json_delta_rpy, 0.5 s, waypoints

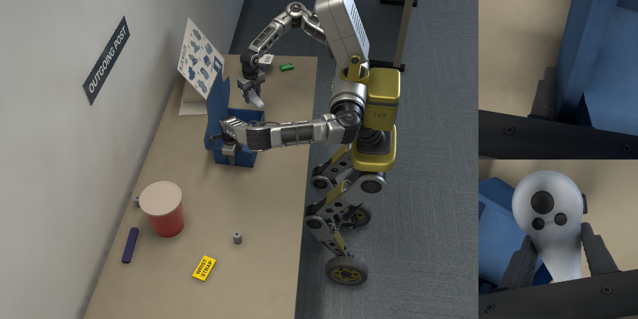R 457 -119 145, 0 -1 -100, -68 -73 0, 46. L 491 153 29, 2 0 -100, -1 -100 0, 9. Base. Camera 40 1435 1501, 21 -64 -73, -97 -22 -8

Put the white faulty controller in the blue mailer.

{"right": {"position": {"x": 16.3, "y": 74.8, "z": -12.9}, "rotation": {"roll": -0.1, "pitch": 0.2, "yaw": 40.1}, "grip": 0.37}, "left": {"position": {"x": 0.0, "y": 0.0, "z": -0.3}, "rotation": {"roll": -0.1, "pitch": 0.1, "yaw": 0.1}, "grip": 0.00}, "base": {"forward": -0.3, "left": 0.0, "turn_left": 0.0}}
